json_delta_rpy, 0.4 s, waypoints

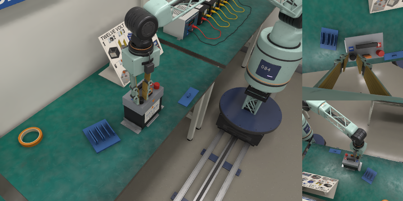R 1000 -366 199, 0 0 -100, -96 28 0, 35. Base. Camera 1580 75 932, -58 -38 -72, -58 81 3

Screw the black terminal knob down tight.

{"arm": {"position": {"x": -0.1, "y": -0.1, "z": 0.0}, "rotation": {"roll": 0.0, "pitch": 0.0, "yaw": 38.3}}, "base": {"forward": 0.1, "left": 0.0, "turn_left": 0.0}}
